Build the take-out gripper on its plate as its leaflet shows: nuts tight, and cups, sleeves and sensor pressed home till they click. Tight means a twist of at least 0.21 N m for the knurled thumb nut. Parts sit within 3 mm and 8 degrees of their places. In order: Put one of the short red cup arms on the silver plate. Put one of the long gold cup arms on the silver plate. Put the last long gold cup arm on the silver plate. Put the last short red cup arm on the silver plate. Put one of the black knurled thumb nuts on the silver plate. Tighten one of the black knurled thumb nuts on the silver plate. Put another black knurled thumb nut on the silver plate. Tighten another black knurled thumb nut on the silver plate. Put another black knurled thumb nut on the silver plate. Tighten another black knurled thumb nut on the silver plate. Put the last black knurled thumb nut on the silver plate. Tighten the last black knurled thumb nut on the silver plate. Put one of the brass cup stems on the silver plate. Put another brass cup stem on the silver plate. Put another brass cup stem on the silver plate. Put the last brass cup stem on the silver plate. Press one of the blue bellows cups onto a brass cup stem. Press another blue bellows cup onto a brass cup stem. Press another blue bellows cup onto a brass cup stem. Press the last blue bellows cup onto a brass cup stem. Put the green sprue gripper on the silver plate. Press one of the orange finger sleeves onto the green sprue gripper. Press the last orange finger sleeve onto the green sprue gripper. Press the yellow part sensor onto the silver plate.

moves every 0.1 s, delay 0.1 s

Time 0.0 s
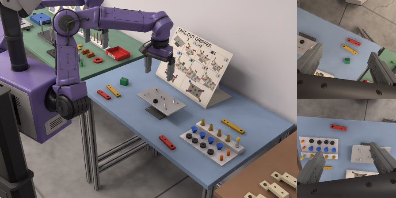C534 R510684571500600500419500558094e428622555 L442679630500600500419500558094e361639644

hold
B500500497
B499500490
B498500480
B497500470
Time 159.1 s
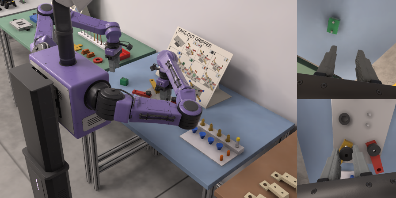C534 R521743611500600500561500580027e537702530 L457741683500600500458500409040e375669692

R499506500e499508499
R500506500e498510501
R500506500e498510500
R500507500e498509500
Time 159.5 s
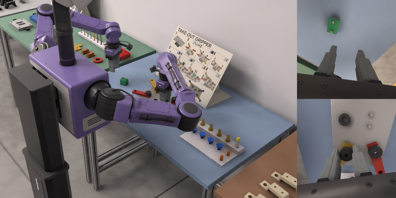C534 R521745611500600500561500579027e536705530 L457741683500600500458500409040e375669692

R500507500
R500505500
hold
hold
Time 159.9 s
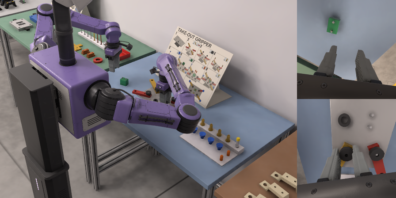C534 R521746611500600500561500580027e536706530 L457741683501600500458500409040e375669692

R500502500500511500500
R500502500500524500500
R500502500500541500500e502491498
R500502500500554500500
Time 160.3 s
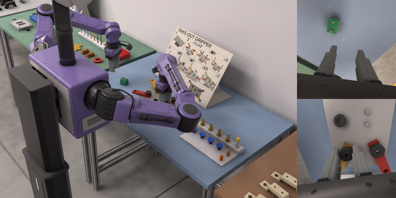C534 R521746611500600500579500561027e536704530 L457741683501600500458500409040e375669692

R500502500500561500500e502488499
R500502500500563500500
R500502500500563500500e502487498
R500502500500564500500
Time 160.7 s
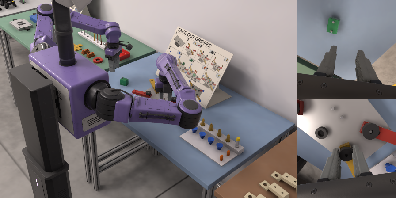C534 R521746611500600500599500486027e537699529 L457741683501600500458500409040e375669692

R501502500500564500500e501489499
R501502500500563500500
R501502500500563500500e501488499
R501502500500564500500
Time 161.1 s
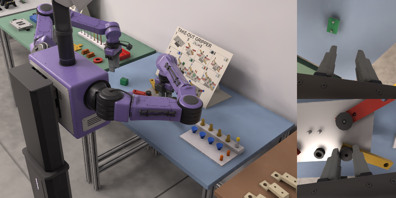C534 R521747611500600500558500419027e538694529 L456741683501600500458500409040e375669692

R501502500500564500500e501487500
R501502500500563500500
R501502500500563500500e500489500
R501502500500563500500
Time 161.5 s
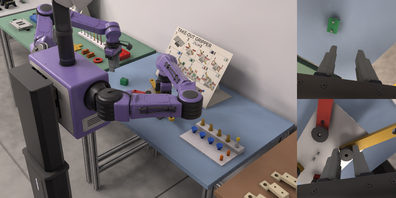C534 R521747611500600500481500402027e538689529 L456741683501600500458500409040e375669692

R501502500500563500500e500490499
R501502499500563500500
R501502499500563500500
R501502499500563500500e499487499
